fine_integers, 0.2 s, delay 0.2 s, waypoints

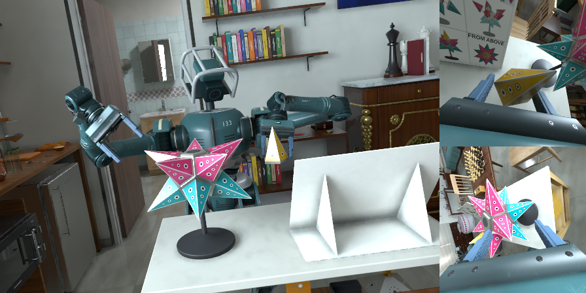R 562 -241 328, 25 64 -73, 6 -76 -65, 89. L 438 205 221, 65 -19 -74, -12 -98 15, 75. Base. Camera 1589 21 512, -98 0 -21, 2 99 -12
56208,-24073,32773,-24133,369,-3313,8901,43840,20488,22127,27661,-808,10444,7476,0,0,0

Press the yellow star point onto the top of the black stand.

56215,-24097,32741,-24176,219,-3324,8901,44967,11123,29565,27674,-670,10432,6542,-5,-9,-4
